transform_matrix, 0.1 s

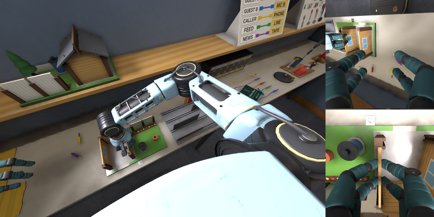R 355 55 860, 1 -1 -100, -1 100 -1, 0, tips 19 -7 130, 19 7 130, -19 7 130, -19 -7 131. L 345 365 1002, 0 -50 -87, 0 87 -50, 49, tips 19 33 131, 19 -33 131, -19 -33 131, -19 33 131. Base. Head -26 54. Camera 118 -30 1412, 52 -26 -81, -44 -90 0
right matrix: -1.000 -0.006 0.005 0.355 -0.006 1.000 -0.008 0.055 -0.005 -0.008 -1.000 0.860; gripper: 0.000; thumb: 0.019 -0.007 0.130; index: 0.019 0.007 0.130; middle: -0.019 0.007 0.130; ring: -0.019 -0.007 0.131
left matrix: -1.000 0.002 -0.002 0.345 0.003 0.866 -0.500 0.365 0.001 -0.500 -0.866 1.002; gripper: 0.049; thumb: 0.019 0.033 0.131; index: 0.019 -0.033 0.131; middle: -0.019 -0.033 0.131; ring: -0.019 0.033 0.131
base: 0.000 0.000 0.000
head: -0.456 0.949

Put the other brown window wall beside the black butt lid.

right matrix: -1.000 -0.006 0.005 0.356 -0.006 1.000 -0.008 0.055 -0.005 -0.008 -1.000 0.861; thumb: 0.019 -0.002 0.128; index: 0.019 -0.002 0.126; middle: -0.019 -0.003 0.126; ring: -0.019 0.003 0.127
left gripper: 0.050; thumb: 0.018 0.033 0.131
